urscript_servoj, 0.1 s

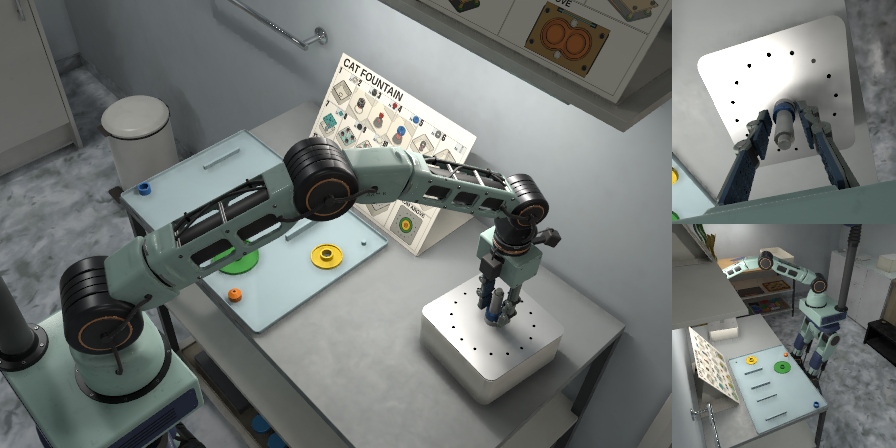R joints 23 61 -6 56 6 63 -20, 627 -282 130, 1 0 -100, -14 -99 -1, 39. Torso joints 417. Base. Camera -137 -694 1205, 46 52 -72, 74 -67 -1
servoj([0.3984, 1.0661, -0.0997, 0.9718, 0.1052, 1.1046, -0.3577])
rq_move(182)
set_torso([0.417])
set_base([0.000, 0.000, 0.0000])

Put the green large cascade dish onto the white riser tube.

servoj([0.3992, 1.0526, -0.1003, 0.9739, 0.1040, 1.1159, -0.3583])
set_base([0.000, 0.000, -0.0001])
